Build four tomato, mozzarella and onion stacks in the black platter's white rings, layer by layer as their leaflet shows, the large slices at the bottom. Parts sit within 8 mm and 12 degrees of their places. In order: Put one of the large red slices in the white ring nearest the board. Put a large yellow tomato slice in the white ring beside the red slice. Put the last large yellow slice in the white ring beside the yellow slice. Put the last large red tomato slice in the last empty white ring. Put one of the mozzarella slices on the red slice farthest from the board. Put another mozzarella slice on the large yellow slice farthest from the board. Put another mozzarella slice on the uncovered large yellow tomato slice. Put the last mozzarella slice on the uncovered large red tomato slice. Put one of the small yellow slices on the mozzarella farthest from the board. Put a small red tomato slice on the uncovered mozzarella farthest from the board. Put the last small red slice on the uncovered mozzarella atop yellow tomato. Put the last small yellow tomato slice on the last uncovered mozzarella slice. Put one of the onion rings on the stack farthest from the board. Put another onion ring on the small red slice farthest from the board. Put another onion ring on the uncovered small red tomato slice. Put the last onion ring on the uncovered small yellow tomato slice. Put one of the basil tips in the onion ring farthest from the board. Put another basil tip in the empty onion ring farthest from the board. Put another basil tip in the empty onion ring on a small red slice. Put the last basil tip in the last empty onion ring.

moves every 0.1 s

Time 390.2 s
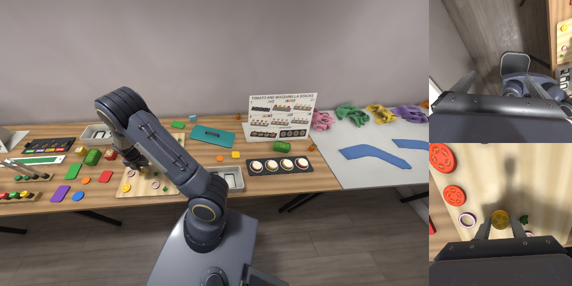C552 R405677345500600500600500501043e445555322 L390570200500600500535500594110e464529179 E430552

R539477515
R547482518
R551487518
R553489518
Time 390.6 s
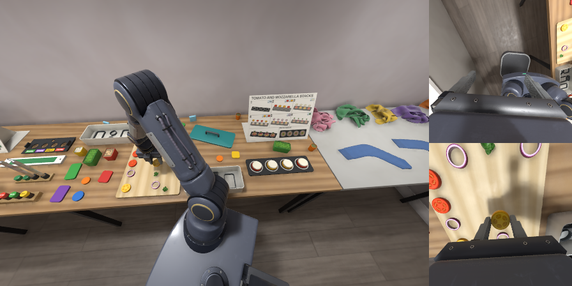C552 R424670352500600500600500501043e460546325 L390570200500600500535500594110e463529179 E430552

R553490517
R554492516
R554493515
R554494515
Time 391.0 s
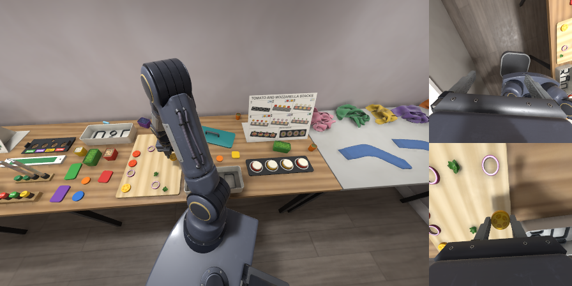C552 R447666359500600500600500501043e475541327 L390570200500600500535500594110e463529179 E430552

R554495514
R555495513500500500500
R554496511
R554496510
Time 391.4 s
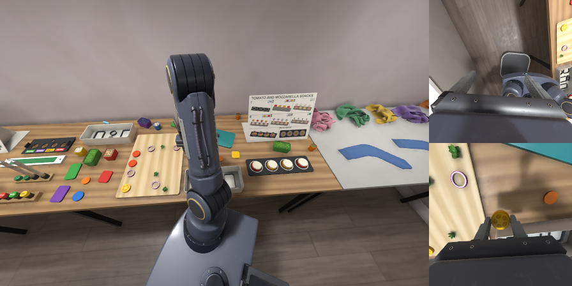C552 R470664364500600500600500501043e488539328 L390570200500600500535500594110e463529179 E430552

R556496510
R555497509
R556497508
R555497507
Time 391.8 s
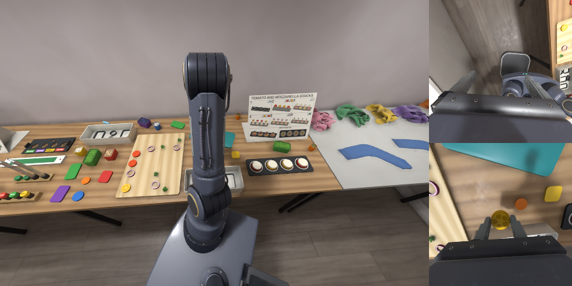C552 R493663368500600500600500501043e496538327 L390570200500600500535500594110e463529179 E430552

R556498506
R554498504
R556498504
R555499503
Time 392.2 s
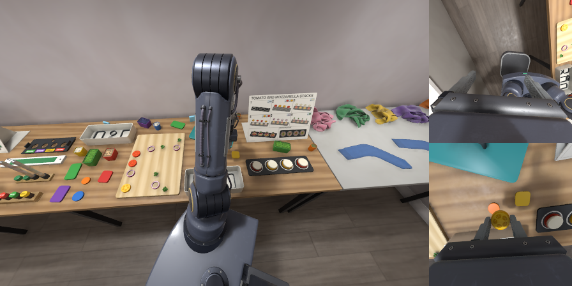C552 R518662370500600500600500500043e501539329 L390570200500600500535500594110e463529179 E430552

R555499502
R556499501
R556499499
R555499498
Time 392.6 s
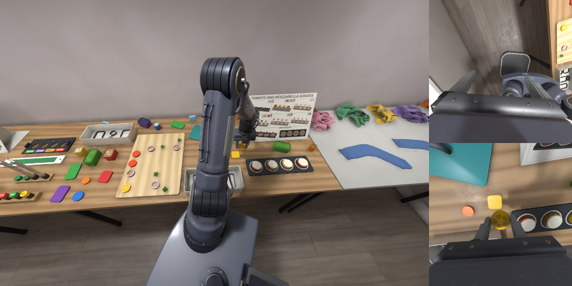C552 R541662370500600499600500501043e506544335 L390570200500600500535500594110e463529179 E430552

R557500497
R557500497
R556500496501500500500
R556500495
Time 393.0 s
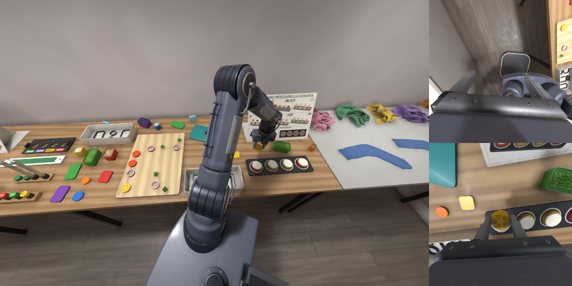C552 R566662369500600500600500501043e515551341 L390570200500600500535500594110e463529179 E430552

R556501493
R556501492
R555501491
R556501491
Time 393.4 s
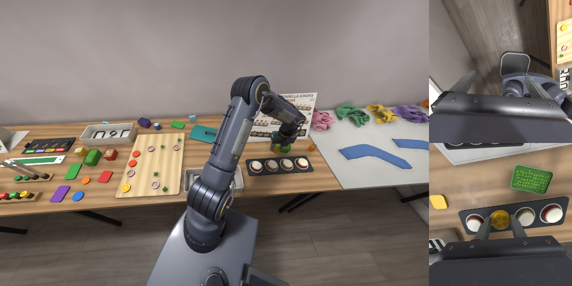C552 R587663366499600500600501501043e528561345 L390570200500600500535500594110e463529179 E430552

R555502490
R555503489
R553504488
R552506487
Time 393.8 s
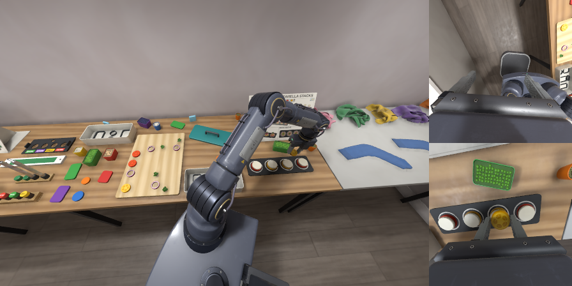C552 R613665361499600500600501501043e544574343 L390570200500600500535500594110e462529179 E430552

R547508488
R538509490
R525511493
R514512496
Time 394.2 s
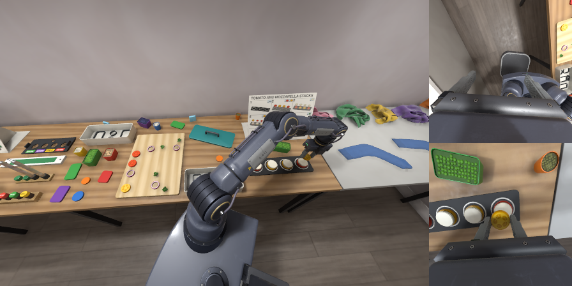C552 R629668357499600500600501501043e557588338 L390570200500600500535500594110e462529179 E430552

R505507499
R501502499
hold
hold
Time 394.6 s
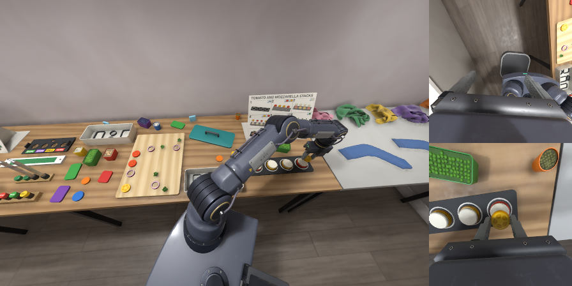C552 R631671356500600500600500501043e559590337 L390570200500600500535500594110e462529179 E430552

hold
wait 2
R498498499
hold
hold
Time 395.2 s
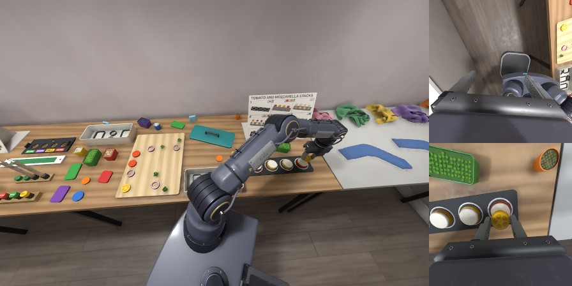C552 R631671356500600500600500501043e558589337 L390570200500600500535500594110e462529179 E430552

R500499500
hold
R500502499
R499508498
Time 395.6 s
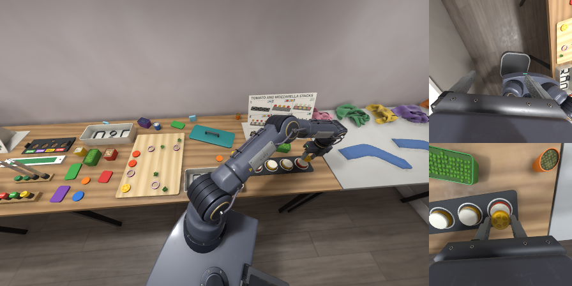C552 R631672357500600500600500501043e558590337 L390570200500600500535500594110e462529179 E430552

R499514499
R499517500
R499516500
R499510499
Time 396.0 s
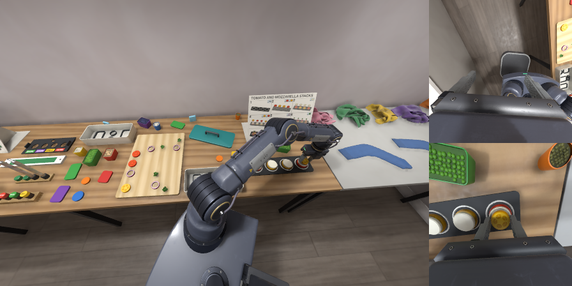C552 R631679356500600500600500501043e559593337 L390570200500600500535500594110e462529179 E430552

R499504499500500500516
hold
hold
R500499499
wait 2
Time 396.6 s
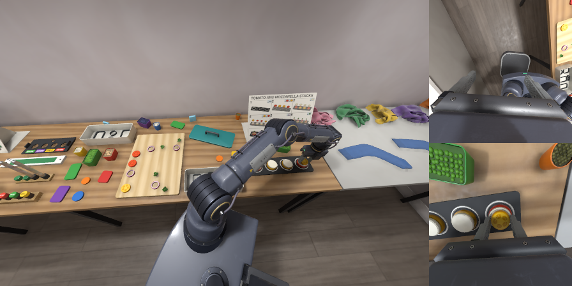C552 R631680356500600500600500501043e560594337 L390570200500600500535500594110e462529179 E430552

hold
hold
hold
hold
R497490500
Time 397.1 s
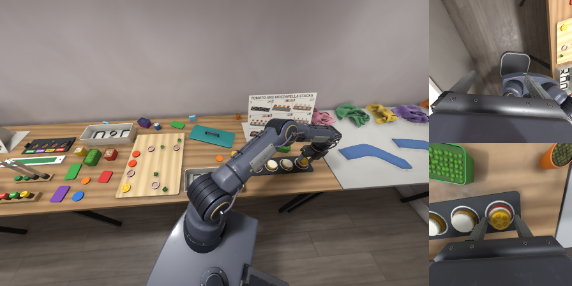C552 R631680356500600500600500501059e560594337 L390570200500600500535500594110e462529179 E430552

R493481500
R481477500
R467478500
R454481501
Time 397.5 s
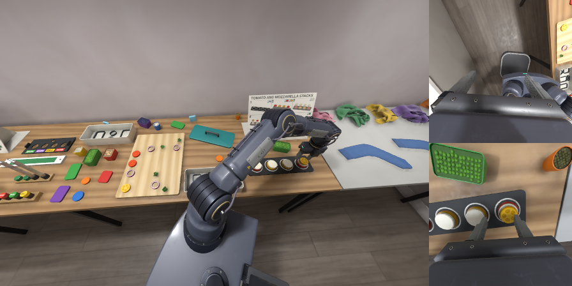C552 R623672357500600500600500501059e552582340 L390570200500600500535500594110e462529179 E430552

R448486500
R445489501
R446491501
R444492500
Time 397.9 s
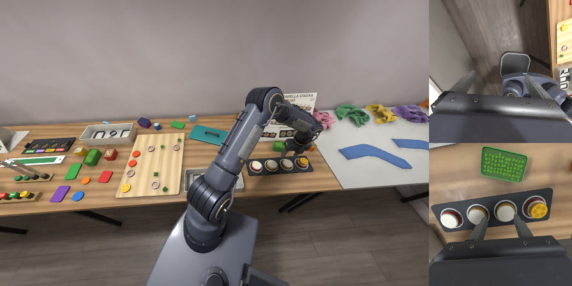C552 R601667358500600500600500501059e537565343 L390570200500600500535500594110e463529179 E430552

R444493500
R445494500
R445495500
R446496500
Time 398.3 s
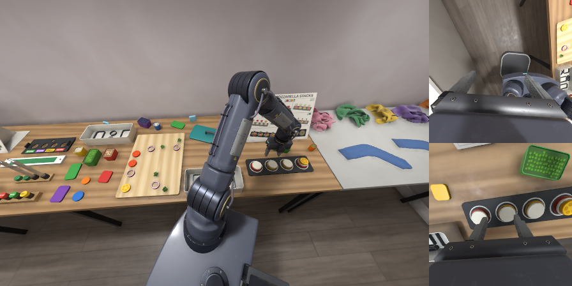C552 R577665358500600500600500501059e522553340 L390570200500600500535500594110e463529179 E430552

R445497500
R444497500
R445497500
R446497500
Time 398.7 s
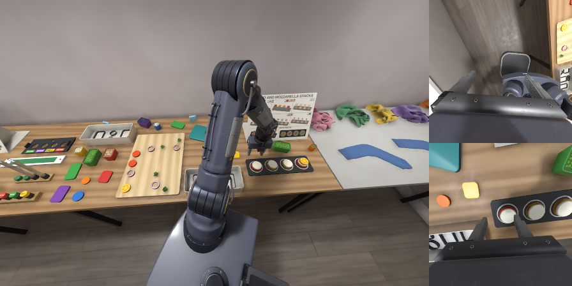C552 R553663359500600500600500501059e511544333 L390570200500600500535500594110e463529179 E430552

R446498500
R445498499
R445498499
R445498499
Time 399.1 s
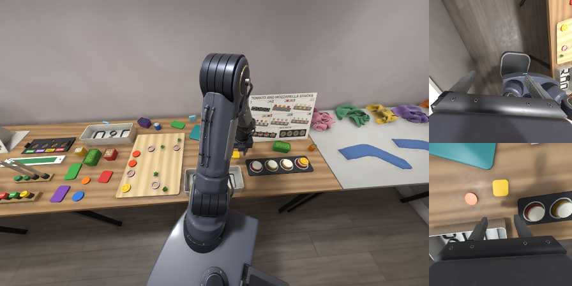C552 R529663359500600500600500501059e505538325 L390570200500600500535500594110e463529179 E430552

R446499500
R446499500
R445499499
R445499499
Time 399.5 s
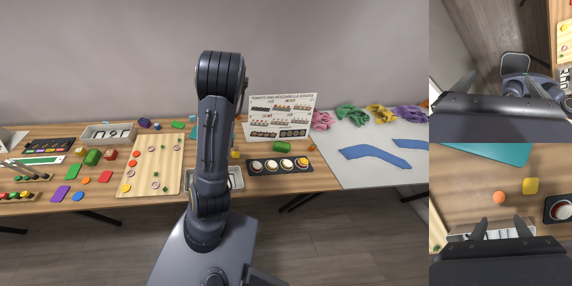C552 R506663360500600500600500501059e502536321 L390570200500600500535500594110e463529179 E430552

R446499499
R445500498
R446501499
R447501499
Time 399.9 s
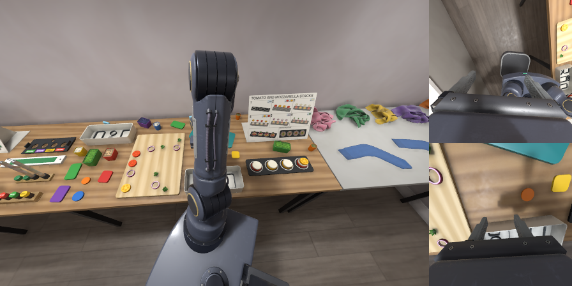C552 R482663360500600500600500501059e498537324 L390570200500600500535500594110e463529179 E430552

R447500499
R447500498
R445501498500500500500
R447502498
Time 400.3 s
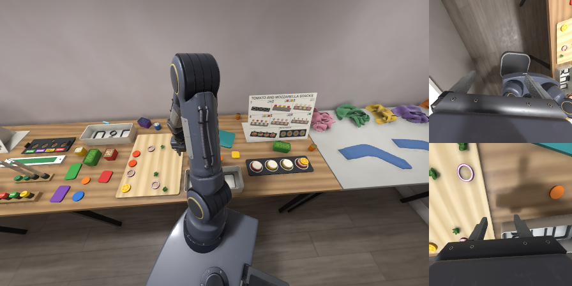C552 R462663360500600500600500501059e488539328 L390570200500600500535500594110e463529179 E430552

R445502499
R446502498
R446502498
R446502498
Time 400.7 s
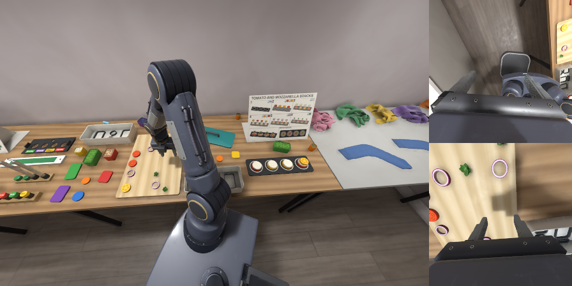C552 R435665360501600500600499501059e473544331 L390570200500600500535500594110e463529179 E430552

R447503498
R447504498
R446505498
R446506497
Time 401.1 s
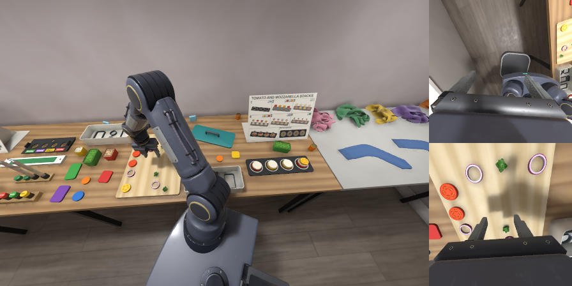C552 R412667359501600500600499501059e458551332 L390570200500600500535500594110e463529179 E430552

R446507497
R447510498
R449513498
R458517498
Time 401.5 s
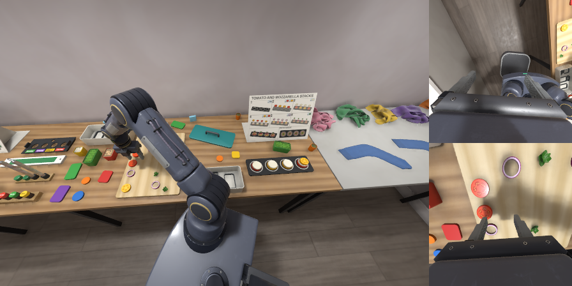C552 R388671359501600500600499501059e443564331 L390570200500600500535500594110e464529179 E430552

R468520498
R481520499
R493517500
R500509500
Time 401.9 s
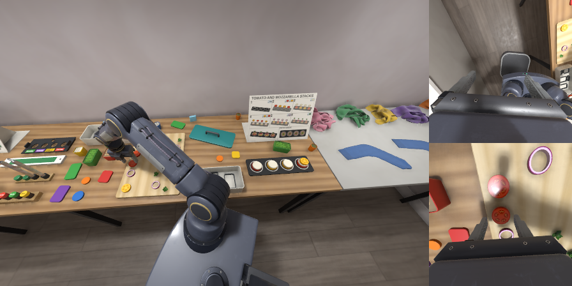C552 R379679358501600500600499501059e436574331 L390570200500600500535500594110e464529179 E430552

hold
hold
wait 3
R501499500
R502499500
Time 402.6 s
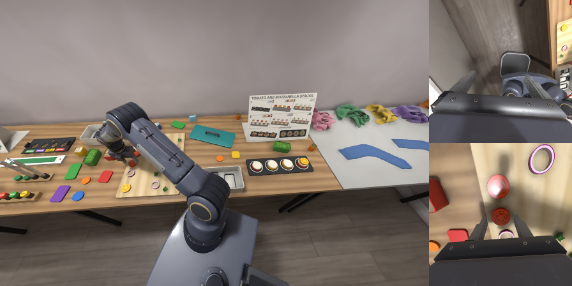C552 R379680358500600500600500501059e435574331 L390570200500600500535500594110e464529179 E430552

hold
hold
hold
R501506500
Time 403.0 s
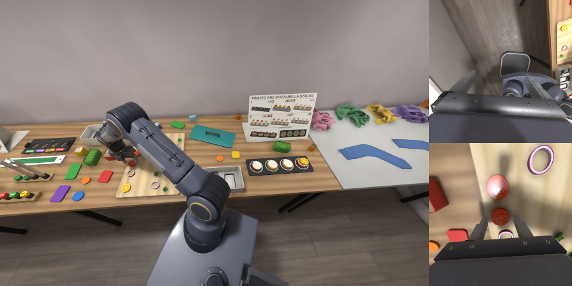C552 R380680358500600500600500501059e436573331 L390570200500600500535500594110e464529179 E430552

R501511500
R501511500
R501505500
R501502499
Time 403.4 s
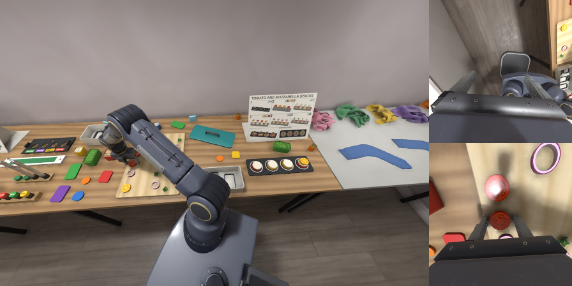C552 R380684358500600500600500501059e434576332 L390570200500600500535500594110e464529179 E430552

hold
hold
R500499500500500500495
hold
hold
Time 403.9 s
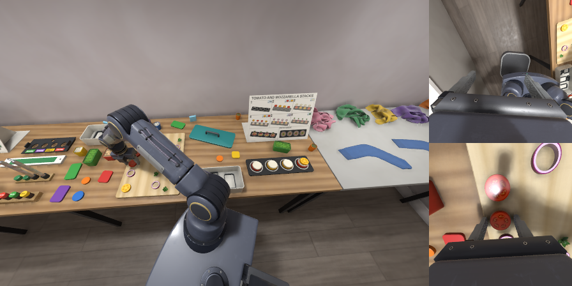C552 R380685358500600500600500501059e434576332 L390570200500600500535500594110e464529179 E430552

R501499499500500500495
R501499499500500500495
R501499500500500500495
R501499500500500500495
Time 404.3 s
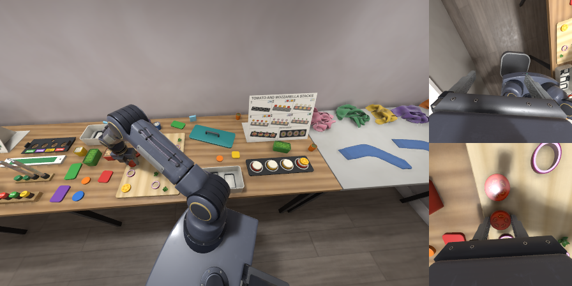C552 R380685358500600500600500501046e434576332 L390570200500600500535500594110e464529179 E430552

R501499500500500500495
hold
hold
R501499499500500501490
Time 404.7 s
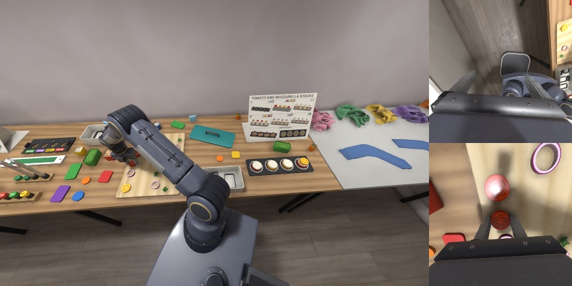C552 R380685358500600500600500501043e434576332 L390570200500600500535500594110e464529179 E430552

hold
R501499500500500500503
hold
hold
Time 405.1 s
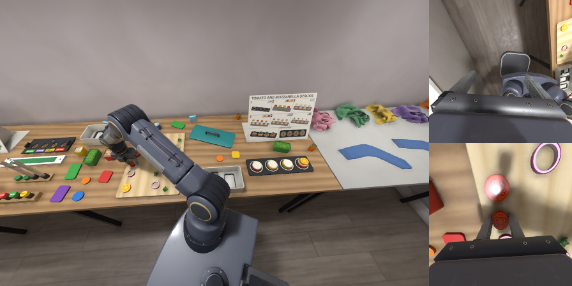C552 R380685358500600500600500501036e435576332 L390570200500600500535500594110e464529179 E430552

hold
hold
hold
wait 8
R502490499
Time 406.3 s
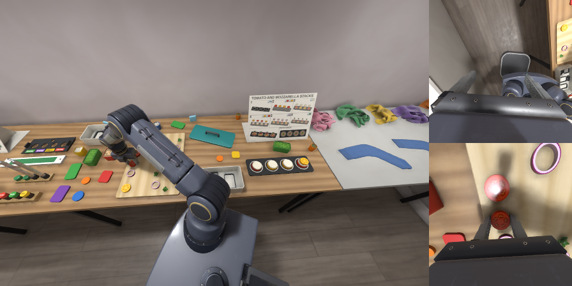C552 R380685358500600500600500501043e434576332 L390570200500600500535500594110e464529179 E430552

R505480500
R515474501
R528473502
R541475503
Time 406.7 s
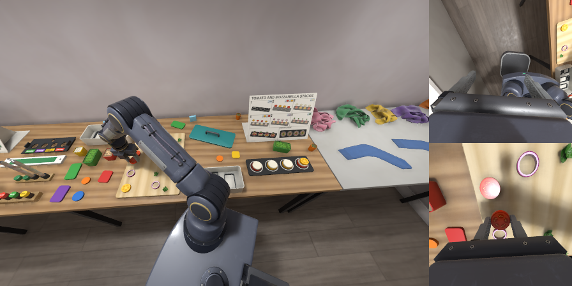C552 R384677359500600500600500501043e441567331 L390570200500600500535500594110e464529179 E430552

R550480503
R553486503
R553489503
R555491503
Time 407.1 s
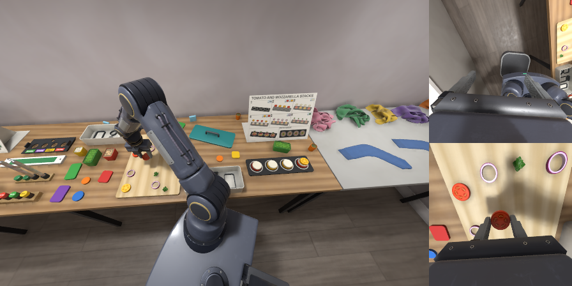C552 R408668360499600500600501501043e455554332 L390570200500600500535500594110e463529179 E430552

R555492502
R554493502
R555494502
R556494502
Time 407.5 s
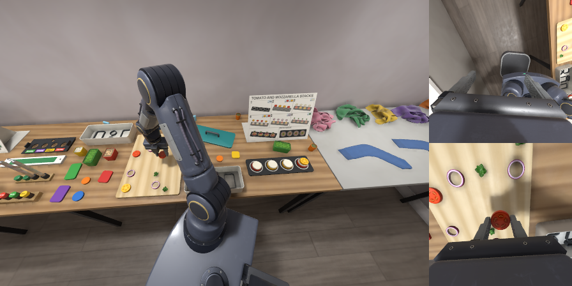C552 R431666361500600500600500501043e470546331 L390570200500600500535500594110e463529179 E430552

R556495502
R554495501
R555496501
R555496501
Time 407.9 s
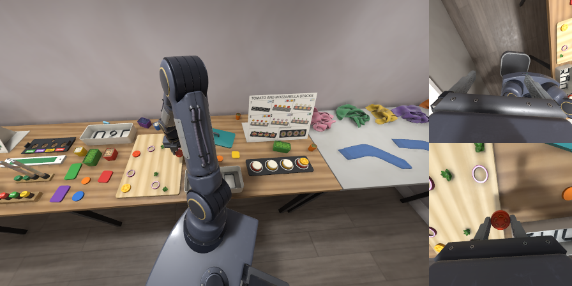C552 R455664362500600500600500501043e484540329 L390570200500600500535500594110e463529179 E430552

R555497500
R555497500
R554497500
R555497500
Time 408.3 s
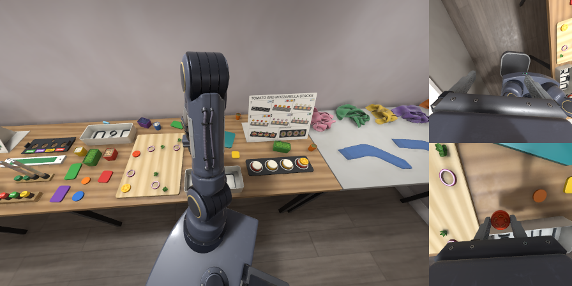C552 R478663362500600500600500501043e496537325 L390570200500600500535500594110e463529179 E430552

R555498499
R554499499
R556499499
R555498499
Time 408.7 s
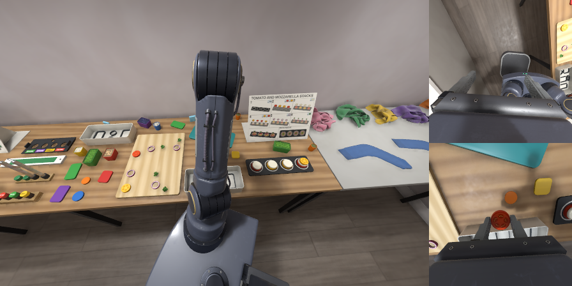C552 R502662361500600500600500500043e502536322 L390570200500600500535500594110e463529179 E430552

R554498499
R555499499
R555500499
R554500498
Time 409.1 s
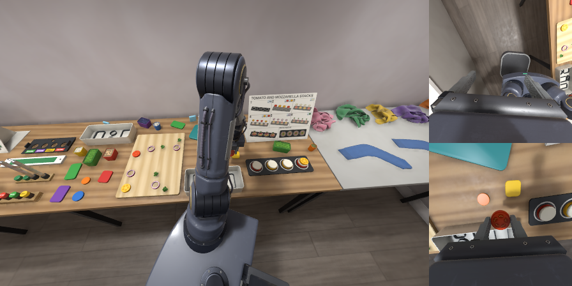C552 R525662361500600500600500500043e504537325 L390570200500600500535500594110e463529179 E430552

R554500497
R555500497
R555501497
R554501497
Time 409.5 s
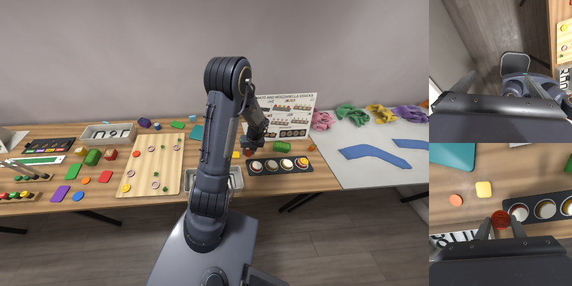C552 R549662359500600500600500501043e509543332 L390570200500600500535500594110e463529179 E430552

R555501497
R555501497
R554502496
R554502496
